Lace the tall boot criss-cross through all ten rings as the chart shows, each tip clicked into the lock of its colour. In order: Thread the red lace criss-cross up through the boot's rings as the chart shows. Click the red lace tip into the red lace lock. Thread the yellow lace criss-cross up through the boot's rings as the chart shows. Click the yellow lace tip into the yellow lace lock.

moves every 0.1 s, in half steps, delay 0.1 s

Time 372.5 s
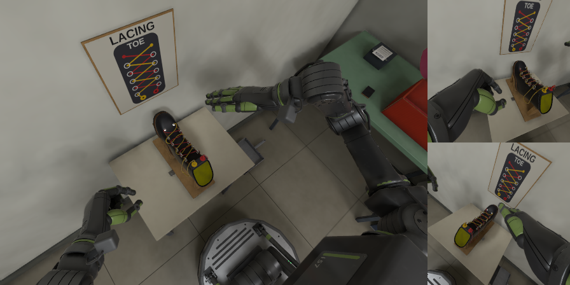C564 R526617320484596478420501561028t556604574i527640601m504653602r482645598l460623585e608620333 L464631275550577540562501421005t516468624i516438625m506457574r490459566l478461559e453603160

hold
hold
hold
hold
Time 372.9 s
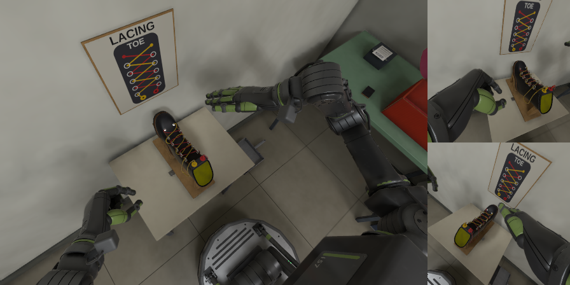C564 R526617320484596478420501561028t556604574i527640601m504653602r482645598l460623585e608620333 L464631275550577540562501421005t516468624i516438625m506457574r490459566l478461559e453603160

done
